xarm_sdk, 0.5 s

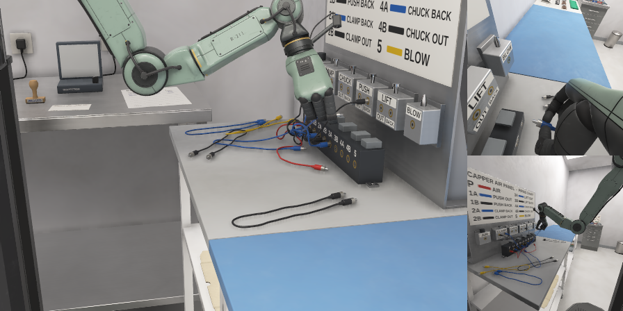R 656 -148 146, 40 18 -90, -19 -94 -28, 0, tips 22 42 128, 25 65 130, 8 54 76, -14 52 68. Base. Camera 219 -1326 477, 17 93 -32, 98 -18 -1
arm.set_servo_cartesian([655.7, -148.1, 145.8, -162.9, -20.2, -17.7])
arm.set_gripper_position(0)
arm.move_thumb(21.6, 41.6, 128.4)
arm.move_index(25.2, 65.2, 130.1)
arm.move_middle(8.1, 54.3, 76.2)
arm.move_ring(-13.9, 51.8, 67.7)
base.move(0.0, 0.0, 0.0)

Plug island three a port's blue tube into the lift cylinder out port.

arm.set_servo_cartesian([724.8, -143.9, 156.6, -162.0, -21.1, -13.1])
arm.move_thumb(26.4, 64.5, 115.8)
arm.move_index(29.4, 45.9, 116.6)
arm.move_middle(8.1, 54.0, 76.8)
arm.move_ring(-13.9, 51.8, 67.6)
base.move(0.2, 0.0, 0.0)
